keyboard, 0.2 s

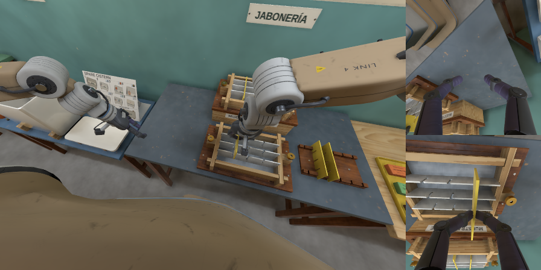R 140 448 276, 5 95 29, -97 -3 24, 0, tips 0 -6 145, 0 8 146. L -264 474 329, 27 94 22, -64 0 77, 40, tips 0 29 146, 0 -28 147. Base. Head 15 57. Camera 604, 0 84 54, 100 0 0

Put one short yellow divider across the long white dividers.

R> f10 L> d1 x1
